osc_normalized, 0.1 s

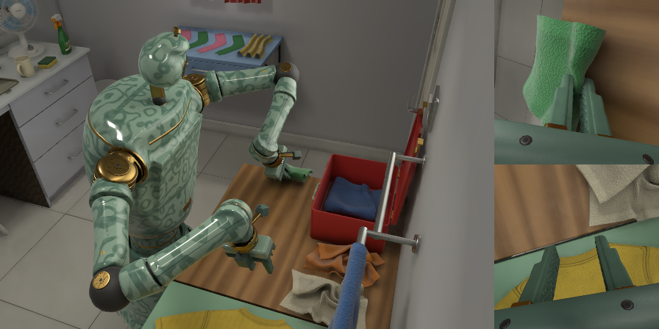R 511 -275 151, 21 25 -95, 98 -6 20, 39. L 441 226 41, 25 49 -83, -3 -86 -52, 9. Base. Camera 752 -948 1026, -29 74 -61, 94 34 -4

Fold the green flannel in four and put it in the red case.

[0.000, 0.000, 0.000, 0.000, 0.000, 0.000, 0.29, 0.000, -0.069, -0.013, 0.023, 0.001, 0.000, 0.91, 0.000, 0.000, 0.000]
